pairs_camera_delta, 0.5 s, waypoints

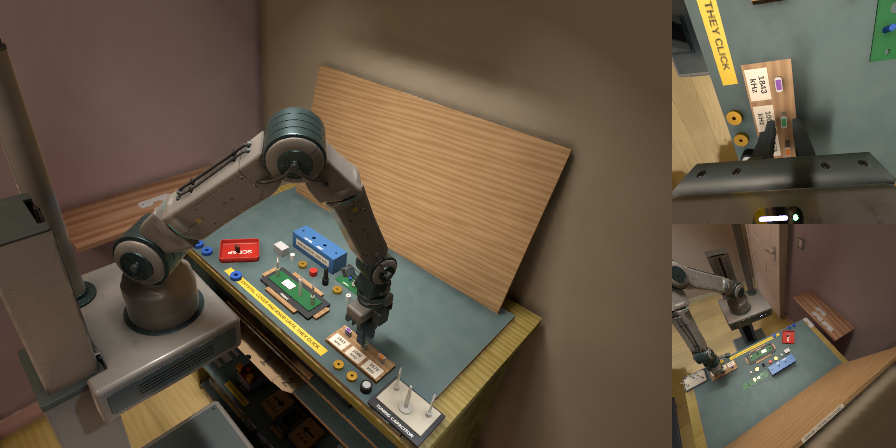R 72 271 1077, -6 83 55, 73 -34 59, 22. Base. Camera 1700, 7 -83 -56

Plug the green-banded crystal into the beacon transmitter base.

position x=-2 y=+21 z=+14 rotation rx=+0.0 ry=+0.4 rz=+0.3 | base forward=+0 left=+0 turn_left=+0.0
